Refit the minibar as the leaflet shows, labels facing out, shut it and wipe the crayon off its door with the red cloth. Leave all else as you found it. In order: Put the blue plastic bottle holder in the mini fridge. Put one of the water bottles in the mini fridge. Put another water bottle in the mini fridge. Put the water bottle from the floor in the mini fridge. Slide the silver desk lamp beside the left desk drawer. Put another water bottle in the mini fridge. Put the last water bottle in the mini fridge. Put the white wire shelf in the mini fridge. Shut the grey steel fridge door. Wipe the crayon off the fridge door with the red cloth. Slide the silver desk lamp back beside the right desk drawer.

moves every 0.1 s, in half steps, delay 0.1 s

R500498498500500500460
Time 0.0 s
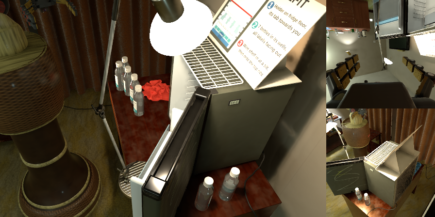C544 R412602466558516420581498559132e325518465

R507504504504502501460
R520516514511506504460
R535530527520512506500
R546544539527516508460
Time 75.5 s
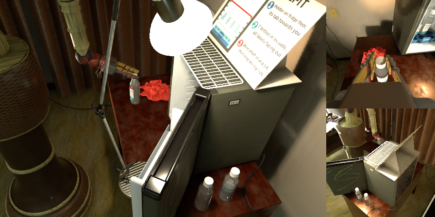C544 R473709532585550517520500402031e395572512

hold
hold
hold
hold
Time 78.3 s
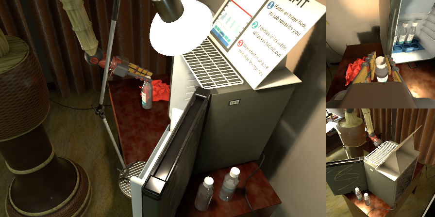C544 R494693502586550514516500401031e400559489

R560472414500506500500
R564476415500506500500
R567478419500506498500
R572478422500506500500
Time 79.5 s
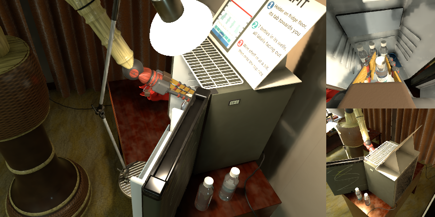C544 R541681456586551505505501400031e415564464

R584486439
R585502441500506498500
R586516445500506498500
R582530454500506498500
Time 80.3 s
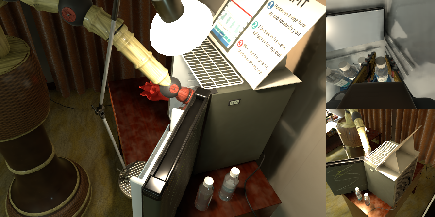C544 R575690437586551500500501400031e431588456

R557502514
R533498511
hold
hold
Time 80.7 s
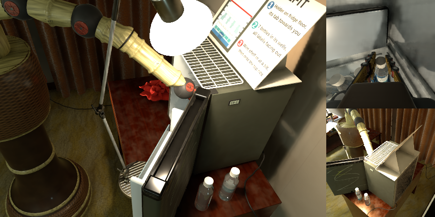C544 R587692439586551500499501400031e438599457

hold
R489492505500500498500
hold
R491496506
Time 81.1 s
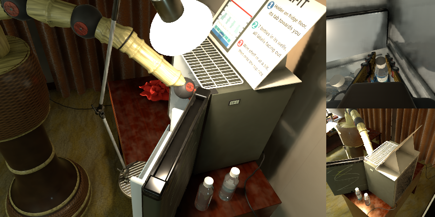C544 R586691439586551500499501400031e438600458

R489498507e503522503
R487502507
R487510505
R489514505
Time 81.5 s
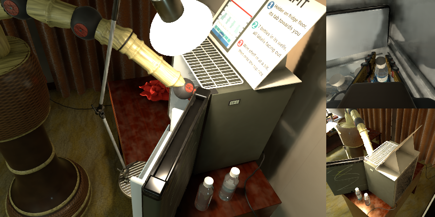C544 R586693440586551500499501400031e437602458

R491518504
R490514502
R489508505
hold
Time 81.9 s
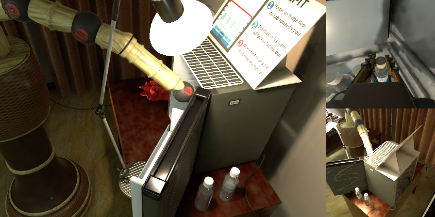C544 R586697440586550500499500400031e437606458

hold
R490490502502500500500
hold
hold
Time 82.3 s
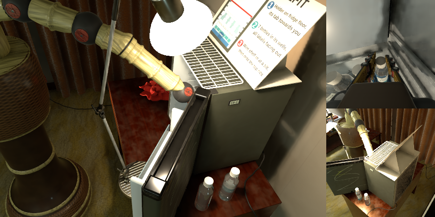C544 R586697439586551500499501400031e437606458

R489502505
R491512504500500500514
R491510504
hold
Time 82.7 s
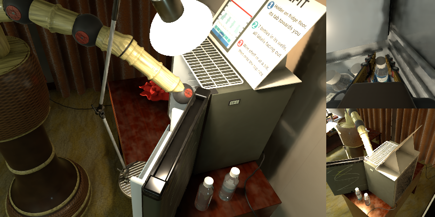C544 R586699440586551500500500400031e438608458

hold
hold
hold
hold
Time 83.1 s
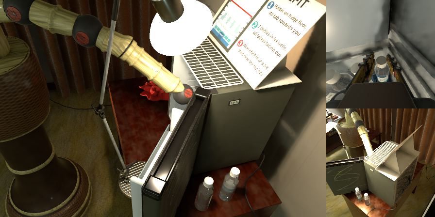C544 R586700440586551500500501400045e438608458

hold
R486492501
R470482503
R449472504500500500511
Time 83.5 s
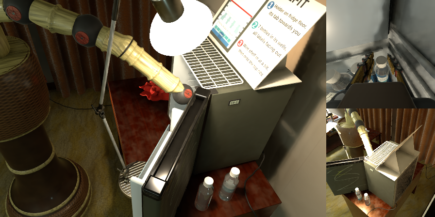C544 R585699440586551500499501400045e437606458

R430464510502502500500
R417466515500504500500
R410474529500508500500
R406488545500514502500
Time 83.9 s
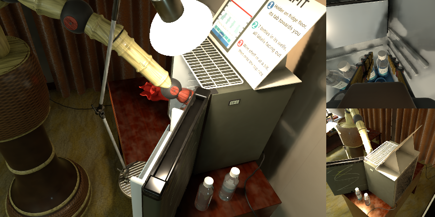C544 R570692442587550497496501400056e427593461

R402500556500518502500
R401504558500520502500
R400504556500520502500
R399502552500522502500
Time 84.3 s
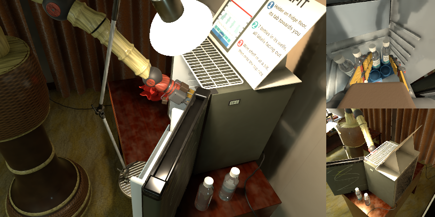C544 R551693453585550486483502401056e413587471

R397502551500522502500
R397502551500522502500
R398502555500522502500
R400502556499522502500
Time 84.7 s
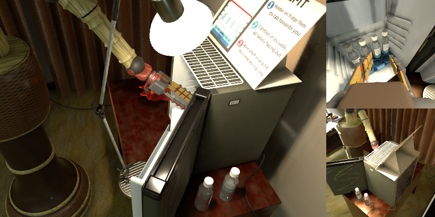C544 R531693464582551474469502405056e407576481

R403502560499522502500
R406500565500522502500
R412500570500522502500
R415500575500522502500
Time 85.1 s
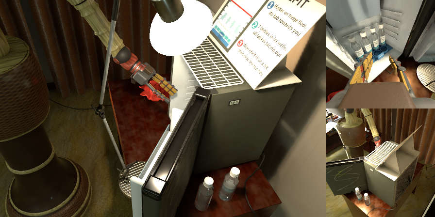C544 R514694475577552464457502410056e403570490

R423500582500522502500
R428500589500522502500
R433500592499520502500
R438500595499520502500
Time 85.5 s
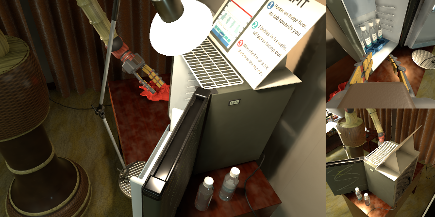C544 R499694492571553453444502417056e400567504

R445500599500520502500
R447500601500520502500
R450500602500520502500
R452500602500520502500
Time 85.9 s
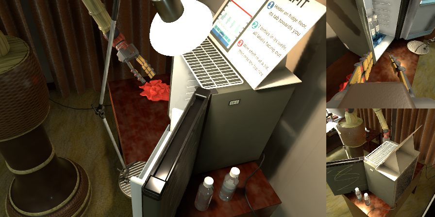C544 R487695515562553443432501427056e397568524

R454500603502520501500
R454500603502520501500
R454500601500520500500
R454500601500520500500
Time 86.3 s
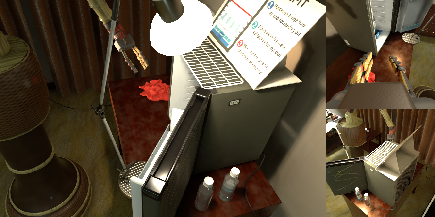C544 R479695533555554436424501436056e394571535

R451500600500520502500
R451500600502520501500
R453500597502520501500
R453500597502520501500
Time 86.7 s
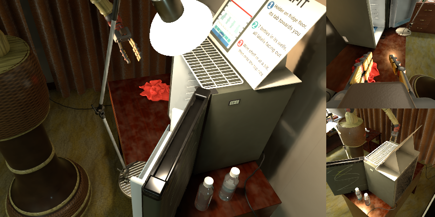C544 R468696557544555428414501448056e390580552

R453500599500520502500
R453500599500520502500
R455500599502518501500
R456498594502518501500
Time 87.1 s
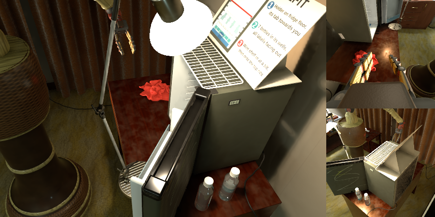C544 R458697578533555423408500461056e387591563

R461498581502516500500
R469498561500512500500e503550549
R481498535500508500500
R493496512
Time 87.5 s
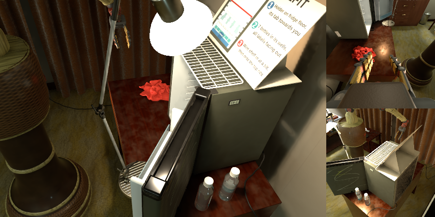C544 R452697592526555421405500469056e386599572

hold
R501494496
hold
hold
